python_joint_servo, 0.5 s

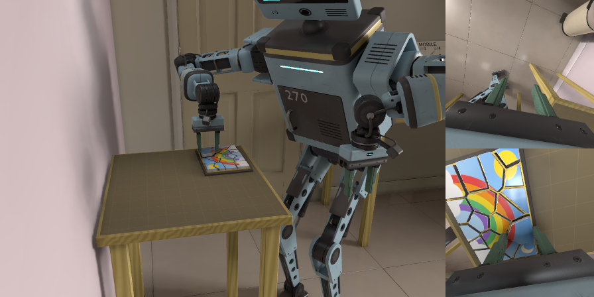R joints 99 65 -91 136 -109 83 11, 346 -263 41, 0 0 -100, 87 -49 0, 53. L joints -22 105 35 137 85 -72 -56, 340 338 94, 0 0 -100, 91 -41 0, 52. Torso joints 399. Base. Camera 1185 766 542, -62 -70 -35, -75 66 -1
right.servo_j([1.722, 1.142, -1.594, 2.368, -1.900, 1.446, 0.192])
right.gripper.move(0.053)
left.servo_j([-0.391, 1.830, 0.612, 2.391, 1.482, -1.263, -0.983])
left.gripper.move(0.052)
torso.move(0.399)
base.move(0.000, 0.000, 0.000)

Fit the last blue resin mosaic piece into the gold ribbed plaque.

right.servo_j([1.703, 1.135, -1.603, 2.355, -1.926, 1.432, 0.191])
right.gripper.move(0.048)
